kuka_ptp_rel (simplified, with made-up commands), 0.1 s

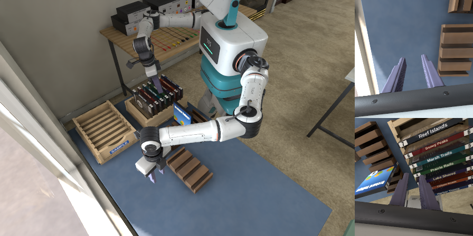R joints 96 10 -86 82 -72 98 82, 407 12 990, -22 3 -97, -13 -99 0, 25. L joints 99 55 -104 69 -83 86 -46, 538 440 928, 0 0 -100, -85 -52 0, 38. Torso joints 354. Base. Camera 565 794 1693, -20 -61 -77, -95 32 -1

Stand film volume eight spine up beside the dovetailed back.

R: PTP_REL {A1 -0.59, A2 0.28, A3 0.28, A4 -0.35, A5 1.39, A6 -0.58, A7 3.35}
